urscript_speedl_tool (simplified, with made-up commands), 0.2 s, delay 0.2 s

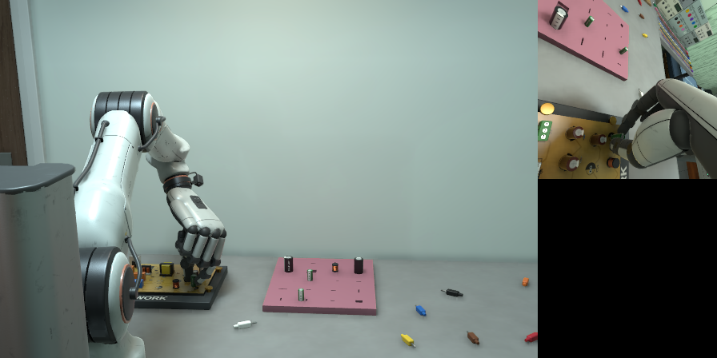R -184 533 1354, -25 95 -18, 81 10 -58, 0, tips 32 50 177, 30 79 176, 8 57 91, -14 53 83, -30 54 77. Base. Camera 593, -1 23 97, 100 3 0

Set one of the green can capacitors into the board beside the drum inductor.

speedl(in_tool([0.003, 0.001, 0.005, 0.00, 0.00, 0.00]), a=5)
rq_move(255)
set_thumb([0.000, 0.000, 0.000])
set_index([0.000, 0.000, 0.000])
set_middle([0.000, 0.000, 0.000])
set_ring([0.000, 0.000, 0.000])
set_little([0.000, 0.000, 0.000])
set_base([0.000, 0.000, 0.00])
